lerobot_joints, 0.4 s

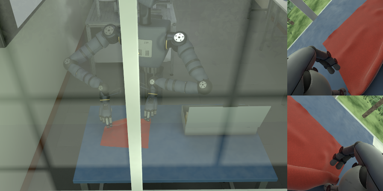R joints 50 46 -82 115 25 -59 58, 473 -116 59, 0 0 -100, 93 37 0, 37, tips 15 21 124, 24 73 125, 6 73 125, -10 40 66, -22 39 59. L joints 57 39 -104 133 11 -93 103, 360 104 67, 0 0 -100, -100 -5 0, 37, tips 15 -21 124, 24 -73 125, 6 -73 125, -10 -41 66, -21 -39 59. Torso joints 760. Base. Camera 1681 477 1272, -76 -23 -60, -28 96 -2
{"right_j1.pos": 50.1, "right_j2.pos": 46.2, "right_j3.pos": -82.3, "right_j4.pos": 115.0, "right_j5.pos": 25.2, "right_j6.pos": -59.0, "right_j7.pos": 58.0, "right_grip.pos": 39, "right_thumb_x.pos": 15.2, "right_thumb_y.pos": 20.9, "right_thumb_z.pos": 124.2, "right_index_x.pos": 23.7, "right_index_y.pos": 72.8, "right_index_z.pos": 125.2, "right_middle_x.pos": 6.4, "right_middle_y.pos": 73.3, "right_middle_z.pos": 125.1, "right_ring_x.pos": -10.1, "right_ring_y.pos": 40.1, "right_ring_z.pos": 66.0, "right_little_x.pos": -21.6, "right_little_y.pos": 39.4, "right_little_z.pos": 59.5, "left_j1.pos": 56.6, "left_j2.pos": 39.1, "left_j3.pos": -104.0, "left_j4.pos": 132.8, "left_j5.pos": 11.1, "left_j6.pos": -92.6, "left_j7.pos": 103.5, "left_grip.pos": 39, "left_thumb_x.pos": 15.1, "left_thumb_y.pos": -20.7, "left_thumb_z.pos": 124.3, "left_index_x.pos": 23.5, "left_index_y.pos": -72.8, "left_index_z.pos": 125.3, "left_middle_x.pos": 6.4, "left_middle_y.pos": -73.1, "left_middle_z.pos": 125.3, "left_ring_x.pos": -9.8, "left_ring_y.pos": -40.7, "left_ring_z.pos": 65.6, "left_little_x.pos": -21.4, "left_little_y.pos": -38.8, "left_little_z.pos": 59.2, "t1.pos": 760.2, "forward.pos": 0.0, "left.pos": 0.0, "turn_left.pos": 0.0}

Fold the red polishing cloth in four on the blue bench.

{"right_j1.pos": 53.2, "right_j2.pos": 46.5, "right_j3.pos": -82.3, "right_j4.pos": 116.1, "right_j5.pos": 28.3, "right_j6.pos": -60.8, "right_j7.pos": 58.0, "right_grip.pos": 47, "right_thumb_x.pos": 15.1, "right_thumb_y.pos": 15.9, "right_thumb_z.pos": 124.2, "right_index_x.pos": 23.7, "right_index_y.pos": 76.8, "right_index_z.pos": 125.2, "right_middle_x.pos": 6.4, "right_middle_y.pos": 77.3, "right_middle_z.pos": 125.1, "right_ring_x.pos": -10.1, "right_ring_y.pos": 40.8, "right_ring_z.pos": 65.9, "right_little_x.pos": -21.2, "right_little_y.pos": 39.5, "right_little_z.pos": 59.2, "left_j1.pos": 58.9, "left_j2.pos": 40.0, "left_j3.pos": -101.3, "left_j4.pos": 133.4, "left_j5.pos": 15.0, "left_j6.pos": -92.8, "left_j7.pos": 101.8, "left_grip.pos": 48, "left_thumb_x.pos": 15.0, "left_thumb_y.pos": -16.6, "left_thumb_z.pos": 124.3, "left_index_x.pos": 23.5, "left_index_y.pos": -76.8, "left_index_z.pos": 125.3, "left_middle_x.pos": 6.4, "left_middle_y.pos": -77.1, "left_middle_z.pos": 125.4, "left_ring_x.pos": -9.8, "left_ring_y.pos": -40.8, "left_ring_z.pos": 65.4, "left_little_x.pos": -20.9, "left_little_y.pos": -38.8, "left_little_z.pos": 58.4, "t1.pos": 760.1, "forward.pos": 0.0, "left.pos": 0.0, "turn_left.pos": 0.0}
